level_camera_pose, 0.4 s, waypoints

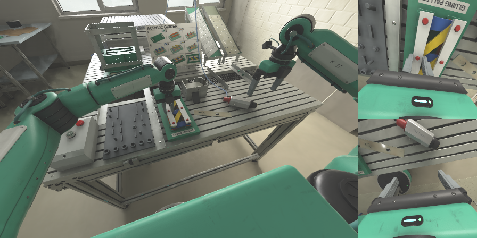R 349 302 443, 0 100 0, 96 0 29, 110. L -51 423 448, 0 100 1, 95 0 31, 25. Camera 483, 0 74 68, 100 0 0
R587575361500600500596500529110 L487606362500600501595500531025

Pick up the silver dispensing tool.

R589575363494600495599506512086 L486601362500600500595500532037
